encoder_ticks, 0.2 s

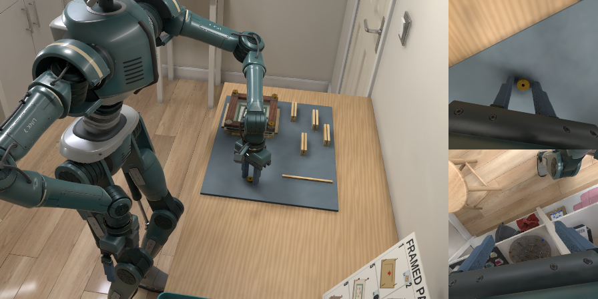R joints 71 86 -123 129 -130 54 -123, 222 -352 16, 0 -1 -100, 1 100 -1, 110. L joints 70 23 -100 89 -110 73 -45, 435 70 27, 0 0 -100, -90 44 0, 35. Torso joints 461. Base. Camera 702 -1020 1003, -25 75 -61, 94 34 4
2859,3029,647,3516,570,2658,653,110,2841,2310,912,3066,800,2876,1540,35,461,0,0,2048

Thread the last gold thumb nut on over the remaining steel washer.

2859,3029,647,3516,570,2658,653,110,2837,2307,909,3060,797,2872,1538,0,461,0,0,2048
